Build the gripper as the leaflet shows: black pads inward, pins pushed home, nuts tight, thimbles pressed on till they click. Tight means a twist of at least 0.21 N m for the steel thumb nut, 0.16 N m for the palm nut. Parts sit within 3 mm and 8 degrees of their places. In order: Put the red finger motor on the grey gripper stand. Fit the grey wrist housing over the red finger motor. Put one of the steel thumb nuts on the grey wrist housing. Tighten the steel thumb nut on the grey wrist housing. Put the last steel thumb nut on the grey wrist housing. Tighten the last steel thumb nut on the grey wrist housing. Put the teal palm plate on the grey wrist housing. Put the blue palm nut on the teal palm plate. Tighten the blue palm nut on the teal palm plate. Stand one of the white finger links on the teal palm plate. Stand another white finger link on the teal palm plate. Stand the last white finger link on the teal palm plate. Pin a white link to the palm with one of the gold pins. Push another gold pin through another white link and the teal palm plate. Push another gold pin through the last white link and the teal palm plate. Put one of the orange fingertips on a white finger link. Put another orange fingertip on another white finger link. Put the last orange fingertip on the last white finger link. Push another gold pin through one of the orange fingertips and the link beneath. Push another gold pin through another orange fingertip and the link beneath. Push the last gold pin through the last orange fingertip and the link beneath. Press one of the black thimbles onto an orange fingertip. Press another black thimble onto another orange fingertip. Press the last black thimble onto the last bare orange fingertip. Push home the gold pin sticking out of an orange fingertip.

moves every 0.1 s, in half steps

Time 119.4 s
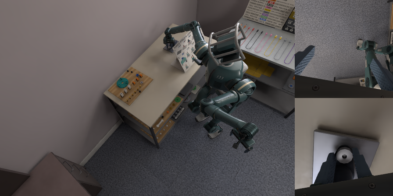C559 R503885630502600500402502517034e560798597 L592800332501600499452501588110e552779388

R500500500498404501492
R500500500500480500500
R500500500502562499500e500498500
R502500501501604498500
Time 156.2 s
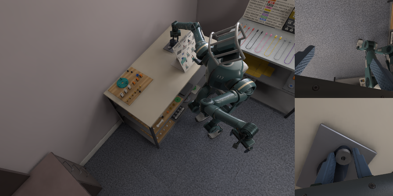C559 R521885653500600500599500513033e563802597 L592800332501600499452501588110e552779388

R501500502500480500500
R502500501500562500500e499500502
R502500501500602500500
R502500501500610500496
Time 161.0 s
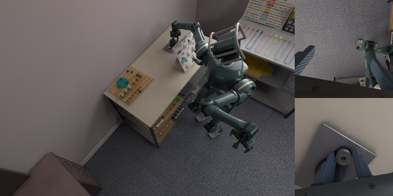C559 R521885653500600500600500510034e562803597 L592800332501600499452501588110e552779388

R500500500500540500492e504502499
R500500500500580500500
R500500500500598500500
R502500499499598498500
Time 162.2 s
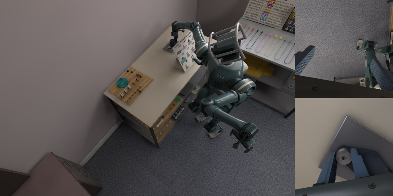C559 R522885653500600500503500400028e560800597 L592800332501600499452501588110e552779388

R501500502500532500500
R501500502502522499506
R501500502502474499500
R501500504502426499500
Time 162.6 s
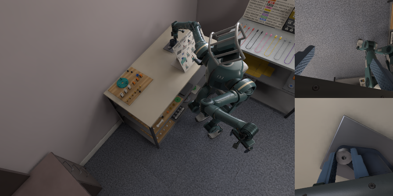C559 R521885653500600500507500400028e560799597 L592800332501600499452501588110e552778388

R501500504501424502500
R501500502501446502500
R501500502500458500500
R500500500500462500500
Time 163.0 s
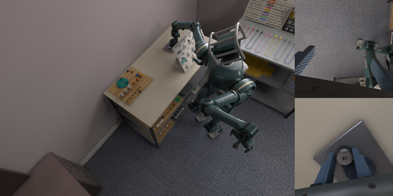C559 R522885653500600500543500410034e561800597 L592800332501600499452501588110e552778388

R500500500500462500500e506506498
R500500500500458500500
R498500501502434499500
R498500501502406499500
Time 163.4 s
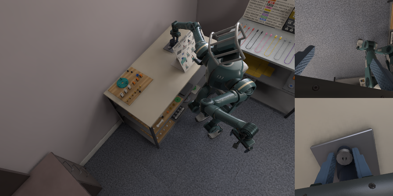C559 R521885653500600501578500438034e561801597 L592800332501600499452501588110e552778388

R500500500500392500500
R500500500501390502500e512510499
R500500500501390502500
R500500500500404500492
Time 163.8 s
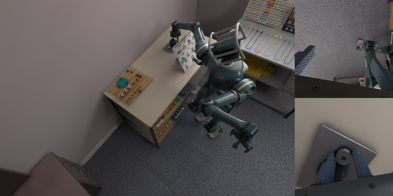C559 R521885653500600500599500513033e563803597 L592800332501600499452501588110e552779388

R500500500502480499500
R502500499500562500500e502498501
R502500499500602500500
R502500499498610499500
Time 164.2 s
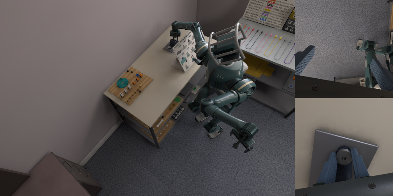C559 R521885653500600501598500481028e563802597 L592800332501600499452501588110e552779388

R502500499498612499500
R500500500500612500500e498494501
R500500500500612500500
R500502500500612500500
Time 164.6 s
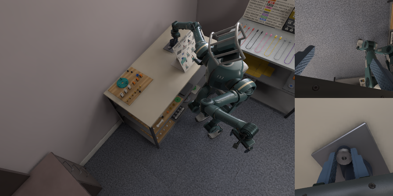C559 R522885653500600501544501410028e562801597 L593800332501600499452501588110e552778388

R498502501498610499500
R499502502498596499506
R499502502500522500500
R499500502502438501500e511510501
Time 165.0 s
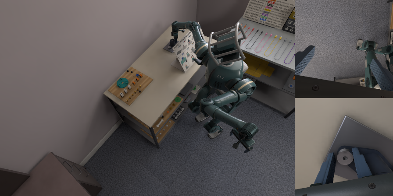C559 R522885653500600500501500400034e560799597 L592800332501600499452501588110e552779388

R498498501502396501500
R500498500500390500500
R500500500500390500500
R500502500502388499500
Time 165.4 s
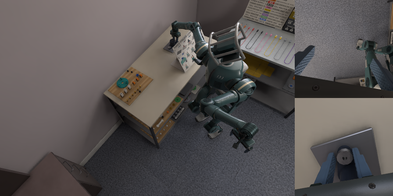C559 R521885653500600500578500437034e561801597 L592800332501600499452501588110e552779388

R500500500502388499500
R500500500500388500500e508512498
R500500500501390502500
R500500500501404502492
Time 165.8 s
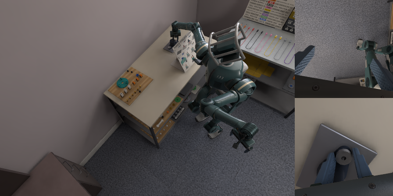C559 R521885653500600500599500513034e563803597 L592800332501600499452501588110e552779388

R500500500500480500500
R500500500500562500500
R500500500500602500500
R502500499499610498500e496498501
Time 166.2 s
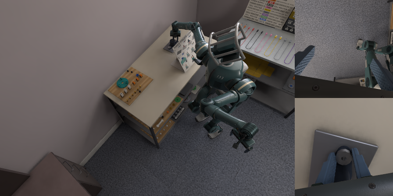C559 R522885653500600501598500481031e562802597 L592800332501600499452501588110e552779388

R500500500498610499500
R500500500498612501500
R500500500500612500500
R500500500499610498495
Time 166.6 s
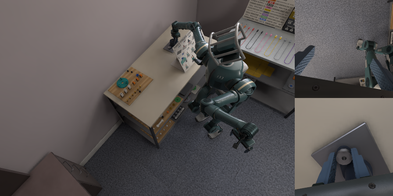C559 R522885653500600500553500415029e562801597 L592800332501600499452501588110e552779388

R498500501499610498500
R499500502500598500514e493496498
R499500502500526500504
R499500502501448502500
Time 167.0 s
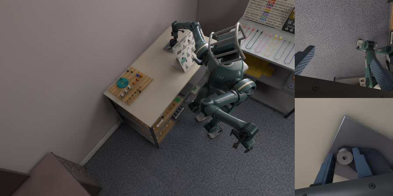C559 R522885653500600500506500400033e560799597 L592800332501600499452501588110e552778388

R498502501500408500500
R500500500500402500500
R500500500500402500500e510512499
R502500501502402501500
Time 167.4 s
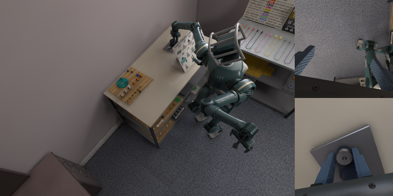C559 R522885653500600500570500429033e561801597 L592801332501600499452501588110e552779388

R501498502502402501500
R500498500500402500500
R500500500500402500500
R499500498500408500500
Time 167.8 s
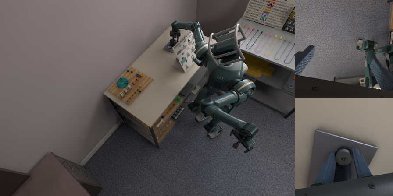C559 R522885653500600500600500492033e562802597 L592800332501600499452501588110e552779388

R500500500500442500500
hold
hold
R500500500500500500500
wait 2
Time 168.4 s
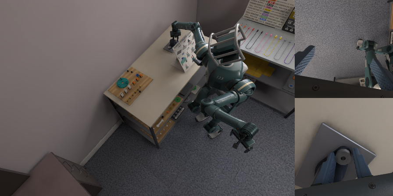C559 R522885653500600500600500510033e562803597 L592800332501600499452501588110e552779388

R500502500500540500493
R500502500500580500500
R499502498500598500500
R502502499500598500500
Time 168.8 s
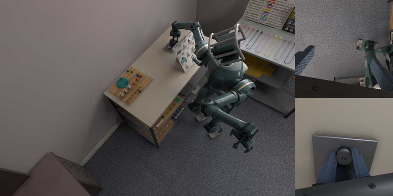C559 R521885653500600501590501456029e562801597 L592800332501600499452501588110e552779388

R500502500499598498500e494494500
R500502500498594499495
R500502500498572501500
R500502500500546500500
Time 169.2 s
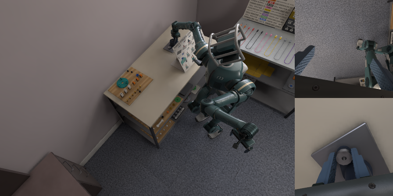C559 R522885653500600500550500413029e561800597 L592800332501600499452501588110e552779388

R499502502500534500500
R499502502500532500500
R499502502500534500500
R499502502500538500500
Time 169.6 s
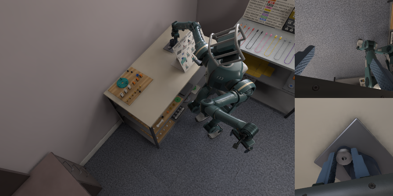C559 R522885653500600500527500404029e560799597 L592800332501600499452501588110e552779387

R499502502500558500500e496500501
R499502502500574500514
R499502502500540500504
R499502502500492500500
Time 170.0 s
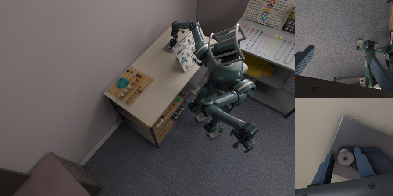C559 R522885653500600500494500400036e559798596 L592800333501600499452501588110e552779388

R498500499500468500500
R500498500502464499500
R500500500500462500500
R500500500500458500500
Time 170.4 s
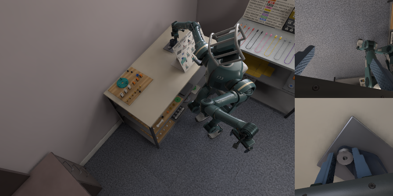C559 R522885653500600500521500402033e559799597 L592800332501600499452501588110e552779388

R500500500500432500500
R500500500500406500500e511510501
R500500500501392502500
R500500500501390502500
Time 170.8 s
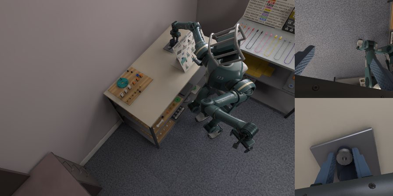C559 R522885653500600500578500437033e561801597 L592800332501600499452501588110e552779388

R500500500502390499500
R500500500502388499500e510512499
R500498500500388500500
R500500500501404502493
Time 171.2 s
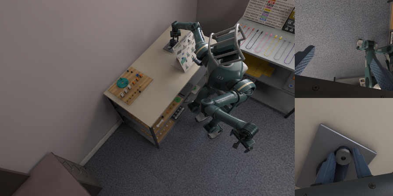C559 R522885653500600500599500513033e562803597 L592800332501600499452501588110e552779388

R500500500501480502500
R500500500500562500500
R502500501499604498497
R502500501499612498500e492494500
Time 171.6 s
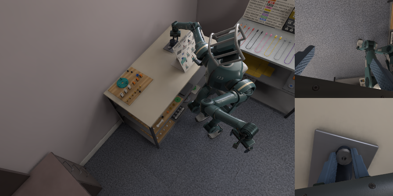C559 R521885653500600501596500471028e562802597 L592800332501600499452501588110e552779388

R500500500499612498500
R500500500498612501500
R500502500498612501500
R500502500500610500500e492494502
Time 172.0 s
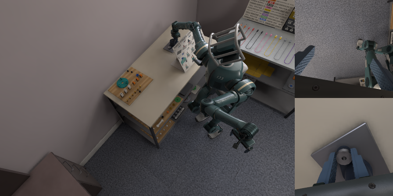C559 R522885653500600500553500415028e561800597 L592800332501600499452501588110e552779388

R501502502499610498500
R499502502500602500506
R499502502500552500500
R499500502500496500500
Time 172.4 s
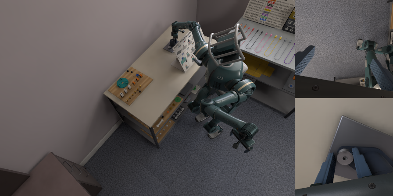C559 R522885653500600501494501400034e559798596 L592800332501600499452501588110e552779388

R498500501500468500500
R500500500500464500500
R502500499500462500500
R500500500500458500500
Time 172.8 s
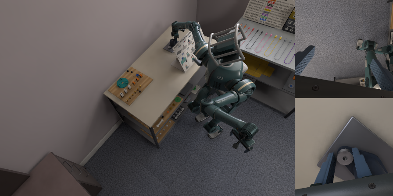C559 R522885653500600500521500402034e559799597 L592800332501600499452501588110e552779388

R500500500500432500500e511510501
R500500500500406500500
R500500500501392502500
R500500500502390501500
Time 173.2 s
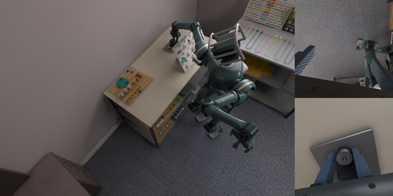C559 R522886653500600500578500437034e561801597 L592800332501600499452501588110e552779388

R500500500502390501500
R500498500502388499500e509514502
R498498501500388500500
R500500500500404500492
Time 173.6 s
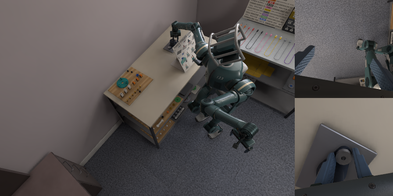C559 R521885653500600500599500513034e563803597 L592800332501600499452501588110e552779388

R500500500500480500500
R500500500500562500500
R502500501500604500500
R502502501500612500500
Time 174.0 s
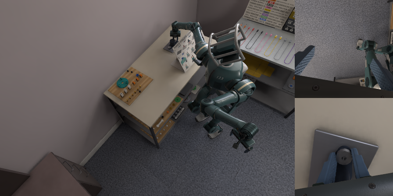C559 R521885653500600500596501471029e562802597 L592800332501600499452501588110e552779388

R502502499499612498496e496494499
R500502500499610498500
R500502500498610501500
R500502500498606501500
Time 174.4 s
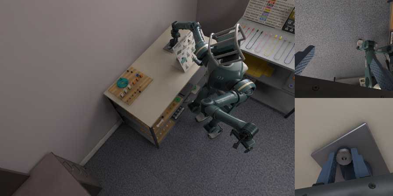C559 R522885653500600500554500416029e561800597 L592800332501600499452501588110e552779388

R499502502500582500500
R499502502499554498500
R499502502500540500500
R499502502500536500500e502502499
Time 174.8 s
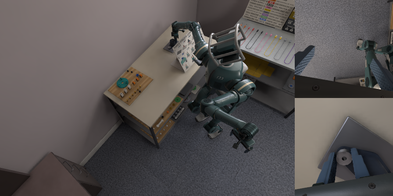C559 R522885653500600500506500400029e559799596 L592800332501600499452501588110e552779388

R499502502500536500500
R497502503500528500515
R497502503502482501505
R497500503502432501500
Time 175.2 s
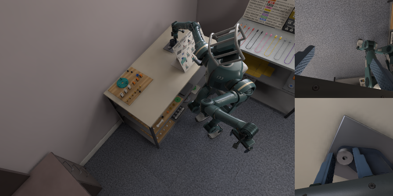C559 R521886653500600501505501400034e559799597 L592800332501600499452501588110e552779388

R500500500500406500500
R500500500500402500500
R500500500501402502500e510512499
R501498502502402501500
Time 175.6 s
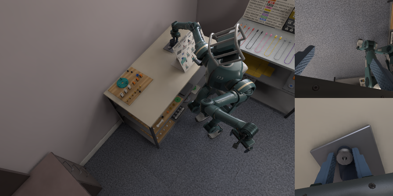C559 R521886653500600500570500428034e561801597 L592800332501600499452501588110e552779388

R500498500502402499500
R500500500502402499500
R498500501500402500500
R500500500500408500500e508514500
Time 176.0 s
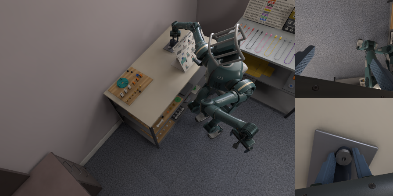C559 R521885653500600500600500492034e562802597 L592800332501600499452501588110e552779388

R500500500500442500500
R502500499500478500500
R500500500
hold
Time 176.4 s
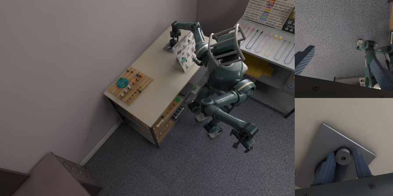C559 R522885653500600500599500510034e563803597 L592800332501600499452501588110e552779387

R500500500500508500492
R500500500500540500500
R502500499500576500500
R502500499500596500500
